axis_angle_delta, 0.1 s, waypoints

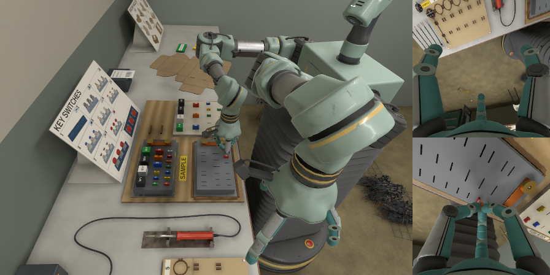R 394 14 89, 0 -1 -100, -20 -98 1, 0, tips 0 -9 144, 5 5 144, -5 5 144. L 430 440 353, 0 0 -100, 0 -100 0, 142, tips 0 82 147, 71 -41 147, -71 -41 147. Base. Camera 617 605 754, -17 -69 -70, -98 21 4

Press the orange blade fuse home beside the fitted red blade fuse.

right position: -0.1 3.1 -1.7; rotation: 0.65 -0.42 0.63 0.8; gripper: 4.9; thumb: 0.0 3.4 -2.8; index: -3.7 -2.4 -4.5; middle: 3.7 -2.4 -4.5
left position: 0.0 -0.1 0.0
base: 0.0 0.1 0.0
